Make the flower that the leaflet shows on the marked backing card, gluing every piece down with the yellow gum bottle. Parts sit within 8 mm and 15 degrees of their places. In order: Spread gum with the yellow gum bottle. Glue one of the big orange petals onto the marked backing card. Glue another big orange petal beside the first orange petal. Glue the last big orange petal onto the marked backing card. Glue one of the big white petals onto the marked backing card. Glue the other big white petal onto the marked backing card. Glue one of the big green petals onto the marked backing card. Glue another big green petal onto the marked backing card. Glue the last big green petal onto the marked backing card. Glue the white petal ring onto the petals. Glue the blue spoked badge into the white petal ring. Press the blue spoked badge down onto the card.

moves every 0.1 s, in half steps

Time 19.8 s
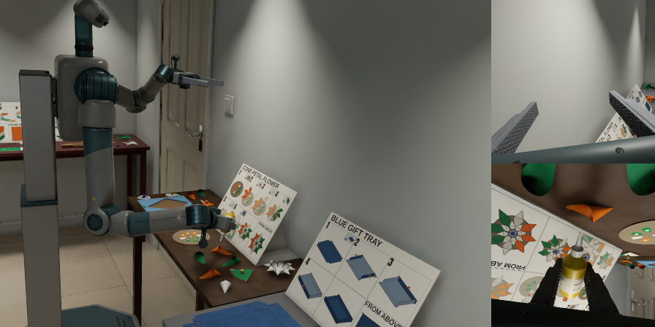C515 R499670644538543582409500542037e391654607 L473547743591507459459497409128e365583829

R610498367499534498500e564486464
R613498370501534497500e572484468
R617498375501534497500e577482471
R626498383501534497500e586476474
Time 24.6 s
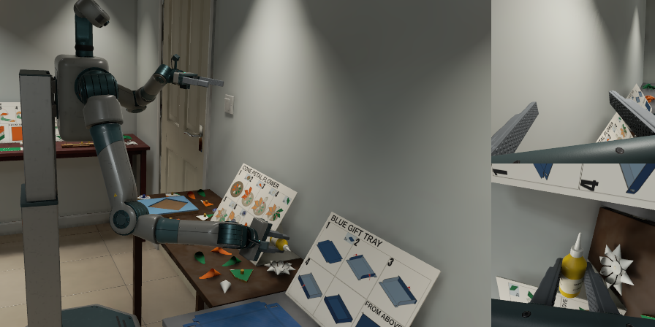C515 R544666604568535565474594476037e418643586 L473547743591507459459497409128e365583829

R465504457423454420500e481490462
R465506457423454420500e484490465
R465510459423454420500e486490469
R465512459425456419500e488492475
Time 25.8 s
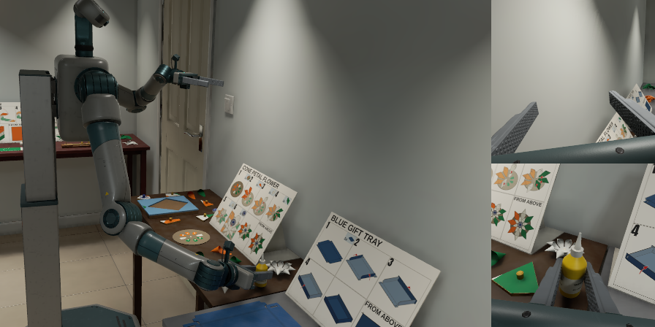C515 R529684584564531571574500433037e414640575 L473547743591507459459497409128e365583829

R495524497
R497512499
R497504499
hold
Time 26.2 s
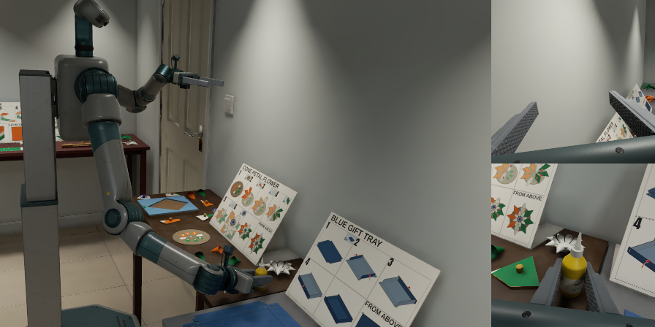C515 R529686584564531571574500433037e415639575 L473547743591507459459497409128e365583829

hold
R498498501
hold
hold
R498498501499500498523
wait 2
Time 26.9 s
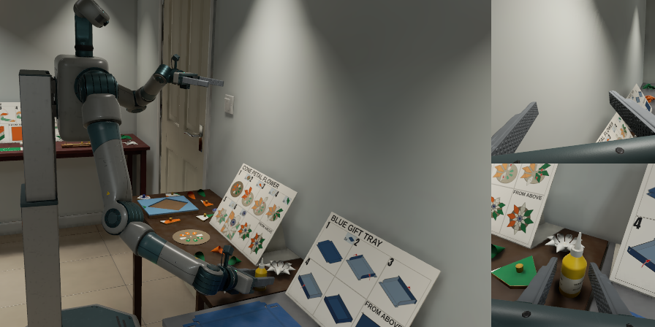C515 R529686584564531570574500433060e415639575 L473547743591507459459497409128e365583829

hold
R496492499
R490484495
R482468485501500502500
R472452473
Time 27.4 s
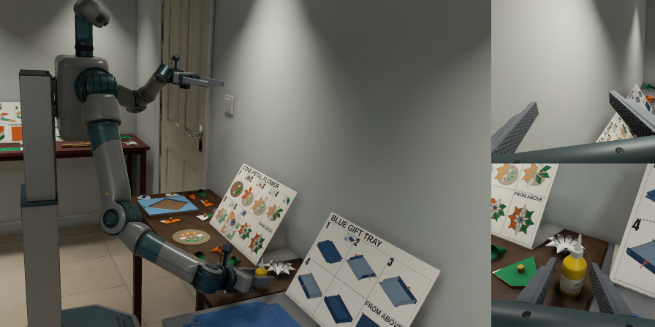C515 R528685583564531570574500433060e413639575 L473547743591507459459497409128e365583829

R465440471507506516500e454500475
R458444476519518540500
R456452487531528562500
R454462496537538574500
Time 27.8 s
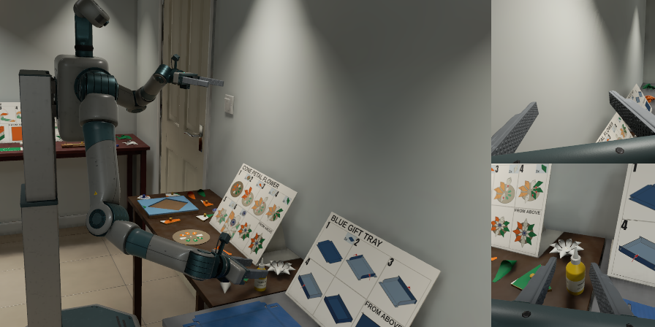C515 R522676578563538568566519428060e404639570 L473547742591507459459497409128e365583829

R456472506538542578500e445492472
R458480512539546580487e453494479
R459486516538550578500e465502497
R459490517536554579500e472506503
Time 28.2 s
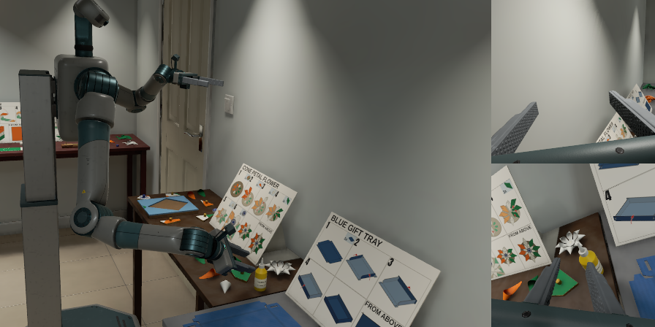C515 R515672579559552562528558424047e395638566 L473547743591507459459497409128e365583829

R458492518536560577500e476508510
R458492520535564575500e482506508
R457494523532570574500e486510515
R457496524532574574500e495514523
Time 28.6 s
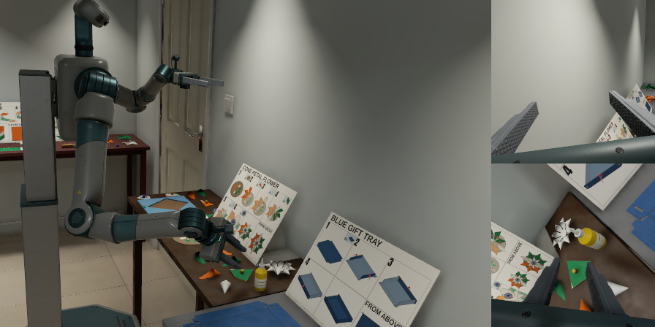C515 R508671583554566552471573438047e391640567 L473547743591507459459497409128e365583828

R456500527532580574500e502520533
R456502527530586572500e510524545
R455504529529592570500
R455504529527598569500
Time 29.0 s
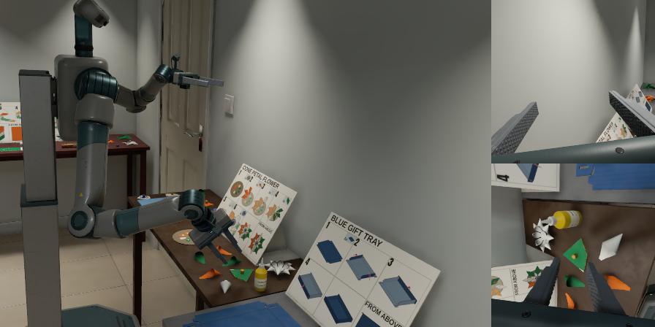C515 R501672587545579541421557477047e391644574 L473547743591507459459497409128e366583829

R453508530524604566500
R454512528520608563500e537534593
R456516527517610558500e539532605
R460520526513610553500e539528607
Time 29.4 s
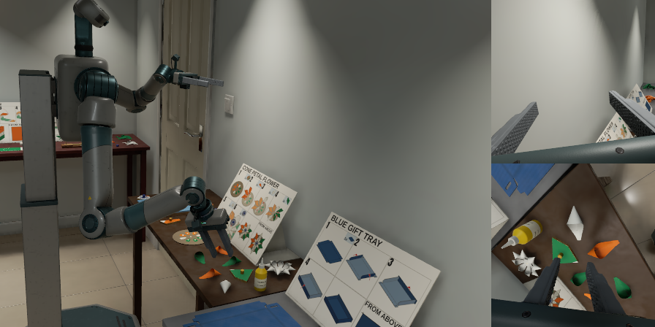C515 R493674592535590526411523538047e395650589 L473547743591507459459497409128e366583828

R464524524509606547500e525516570
R467534521504596539500e509506527
R472540518502580531500e493500492
R480540511500554519500e487498481
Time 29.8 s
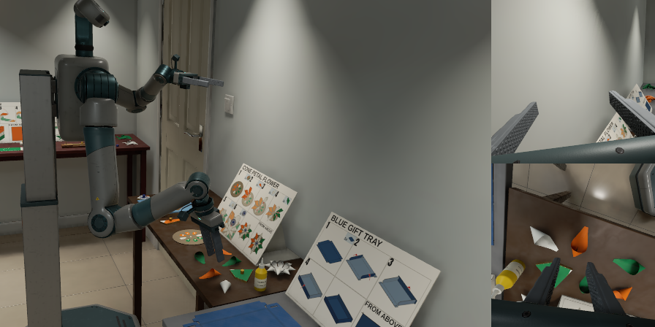C515 R488679596523596512444503583047e397652597 L473547743591507459459497409128e365583828

R489532506501530510500e488496483
R494520500e492498490
Re498498494
hold
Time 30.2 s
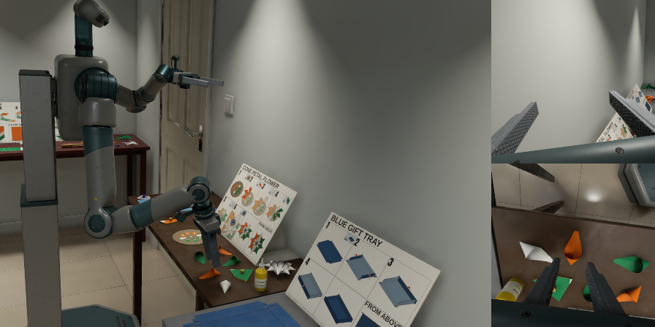C515 R486683597520597510455500589047e395651595 L473547743591507459459497409128e365583828

hold
R500502500
R502516499e496496487
R504532499500502500500e489494472
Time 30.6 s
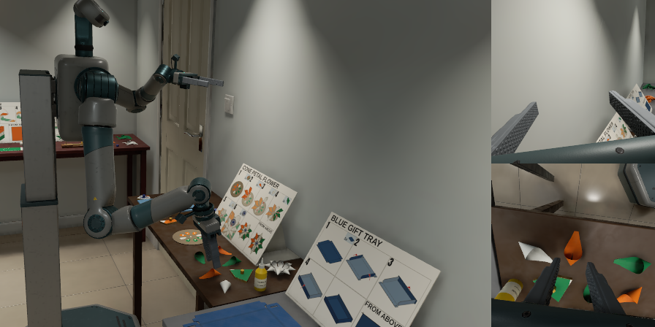C515 R487685597520597510455500589047e395651595 L473547743591507459459497409128e365583829

R503544497e486494475
R499548498e486498488
R500538500
R498528501
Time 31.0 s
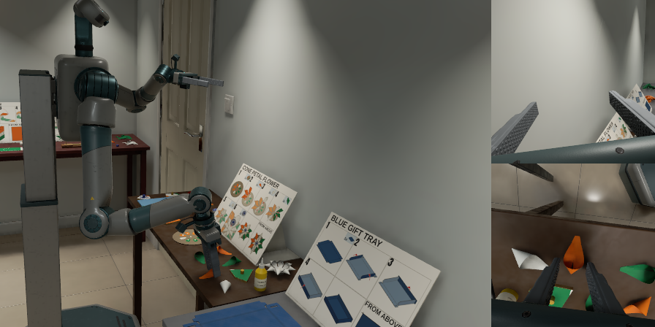C515 R487692596520597510456500590047e392650591 L473547743591507459459497409128e365583829

R498514501
R497506499500500500485
hold
hold
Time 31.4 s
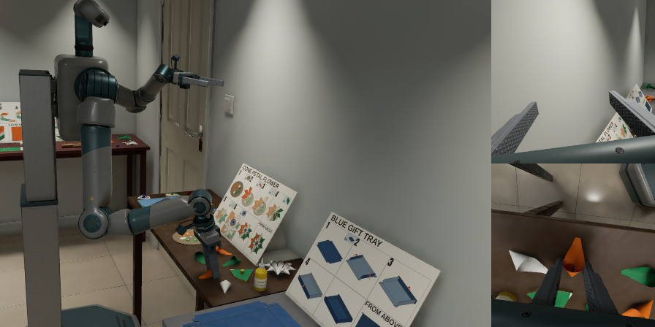C515 R487694596520598510456500590035e392651592 L473547743591507459459497409128e365583829

hold
R500496500
R500486500499500498496
R499472503
R494450519500498500500
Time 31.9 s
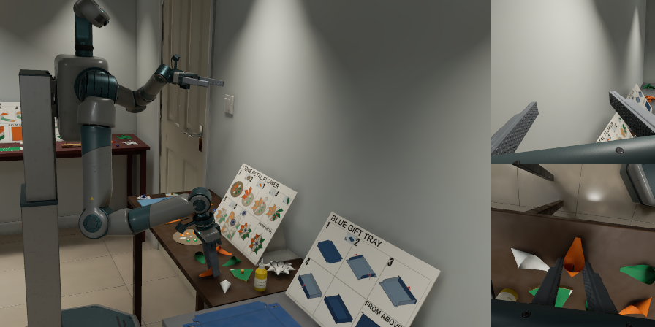C515 R487691597521597509456501590035e392651592 L473547743591507459459497409128e365583828

R487436544500494500500
R477438585500482500500
R470452621500470500500
R464470647503460501500
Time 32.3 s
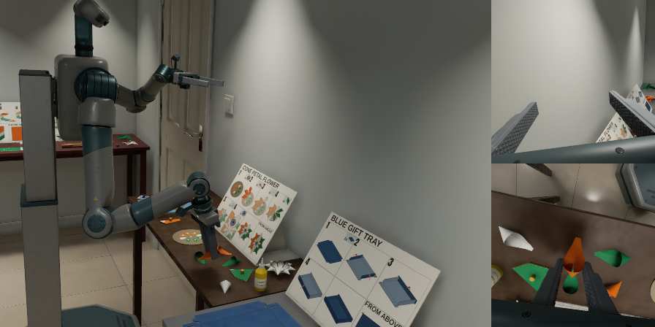C515 R484682611520597511446501584035e393651594 L473547743591507459459497409128e365583828

R462480655503456501500e515504520
R460488656503452501500e520500508
R460492654503452501500e525500513
R460496654503452501500
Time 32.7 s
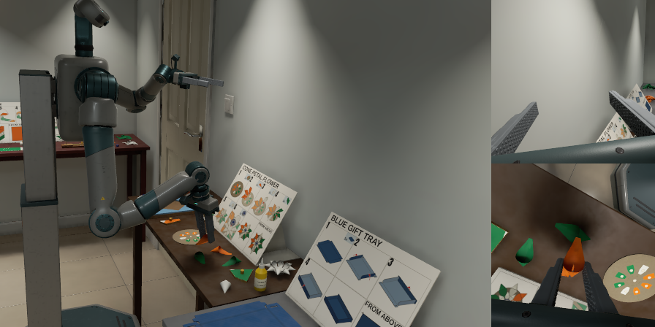C515 R477680638515598516425501567035e396652598 L473547743591507459459497409128e365583829

R461498658503452501500e536502534
R459502658503452501500e547500533
R461504658502452499500e549500541
R460506656503454501500e546502557
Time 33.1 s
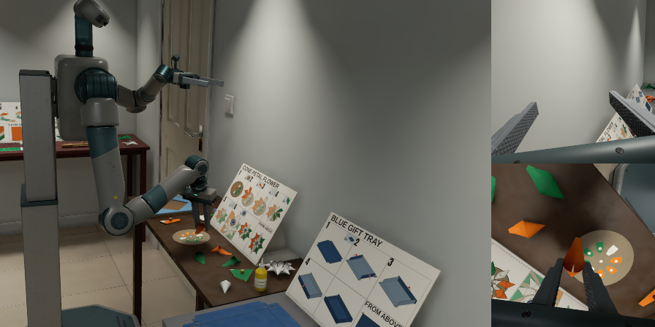C515 R471680665510598519410501544035e402652604 L473547743591507459459497409128e365583828

R461508652503456501500e557496553
R464514636503464501500e552494548
R470520613502476499500e534496548
R480522580502486499500
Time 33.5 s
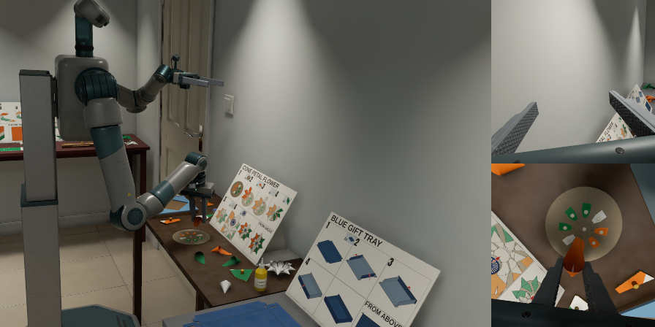C515 R465683687506598521403500525035e410652613 L473547743591507459459497409128e366583829

R487520551
R494514521
hold
hold
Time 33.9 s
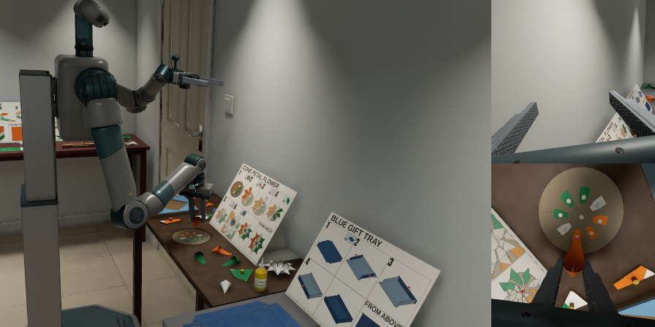C515 R464685692506597522403501524035e410652616 L473547743591507459459497409128e365583829

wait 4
R499500496
hold
hold
R499510496
R500524494
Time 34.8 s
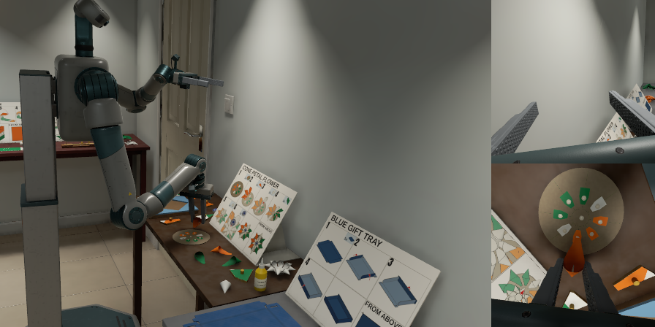C515 R464686691506597522403501524035e410652616 L473547743591507459459497409128e365583829

R500534494
R500536494
R499528496
R499520498
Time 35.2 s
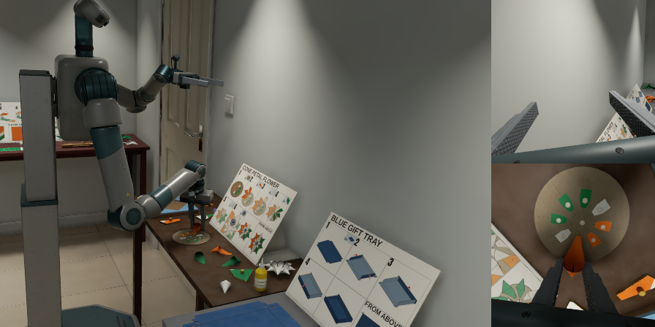C515 R464692691506597522403500523035e408652614 L473547743591507459459497409128e365583829

hold
hold
hold
hold
R499500498501500502510
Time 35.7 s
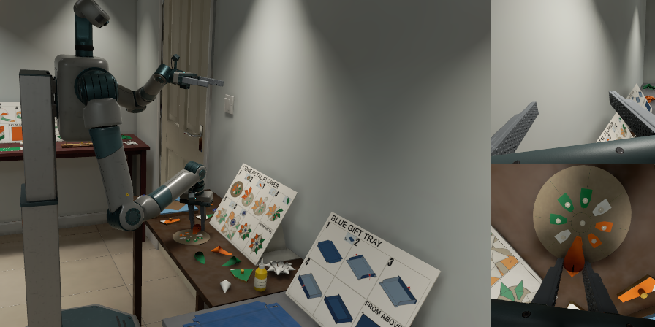C515 R464693691506597522403501524035e408653614 L473547743591507459459497409128e365583829

R499500498501500502506
R499498498
hold
R497492499
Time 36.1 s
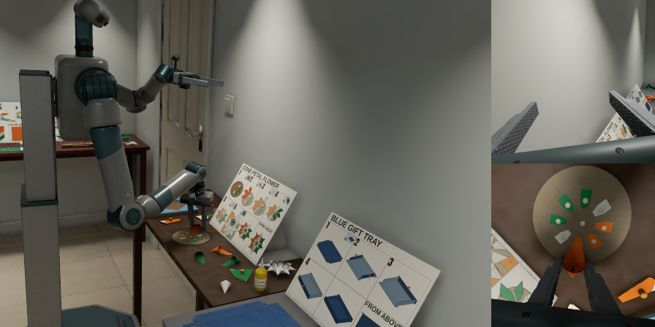C515 R464693691505597522403500524041e408653614 L473547743591507459459497409128e365583829

R497482499
R501460491499496498500
R508436479496488495500
R521430455491466486500
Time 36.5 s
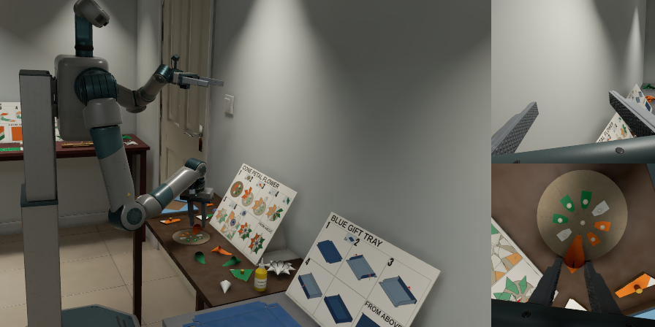C515 R465688690506597522402501521041e410652614 L473547743591507459459497409128e365583829

R535440427482434476500
R544462404476408470506
R551478391469394470500
R551488386465390471500
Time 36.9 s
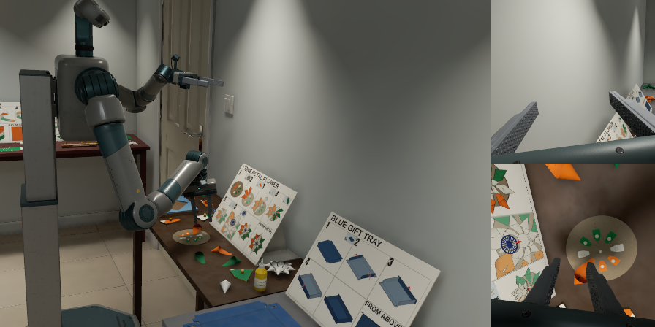C515 R471680676513598513404516475047e424645598 L473547743591507459459497409128e365583829

R552494388462390474500
R553498390461390477500e588394377
R550502389458392480500e586384384
R549504393459402484500e570390399
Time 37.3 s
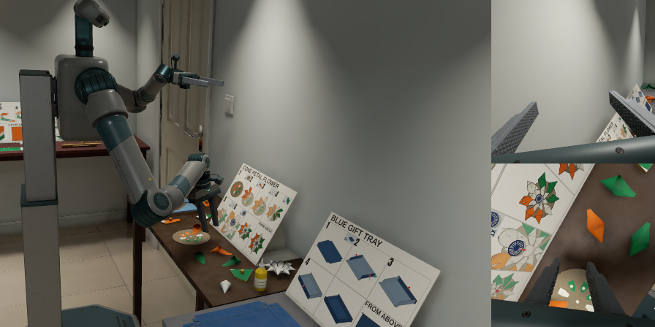C515 R481680657523597502443515419047e438628577 L473547743591507459459497409128e365583829

R544510402465418488500
R535514421473442494500
R524516446484466497500
R513514468494484500500
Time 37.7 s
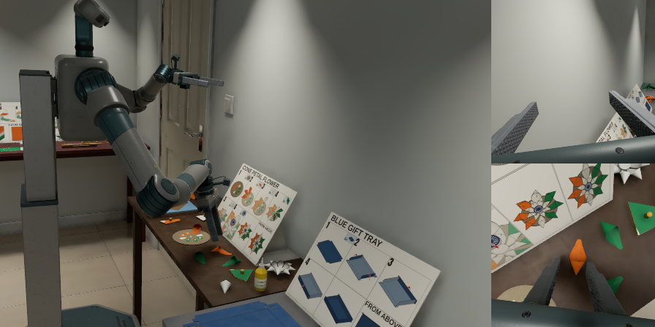C515 R488682643529596495480501402047e444616565 L473547743591507459459497409128e365583829

hold
hold
R498500501
hold
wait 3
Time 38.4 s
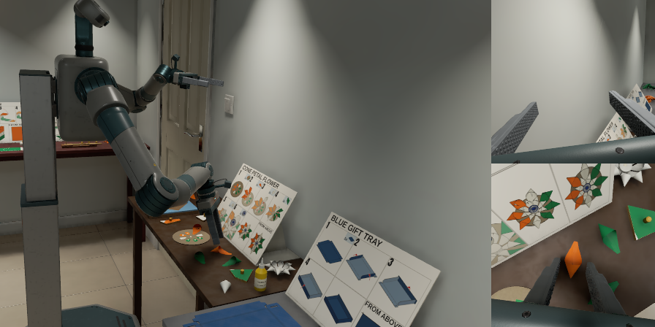C515 R488683641529596495482500402047e443615564 L473547743591507459459497409128e365583829

R497498503
hold
hold
hold
hold
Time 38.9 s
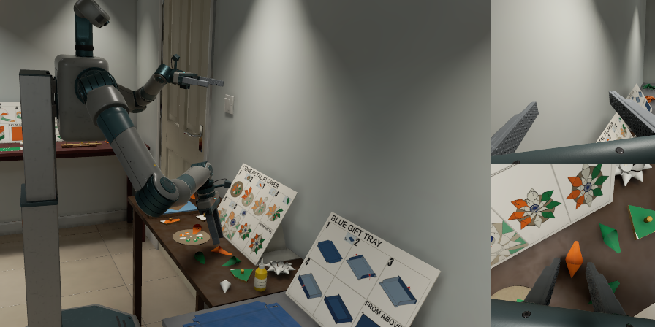C515 R488683642529596495482500402047e443615564 L473547743591507459459497409128e365583829

R501514497
R503532495
R501546496
R501548496
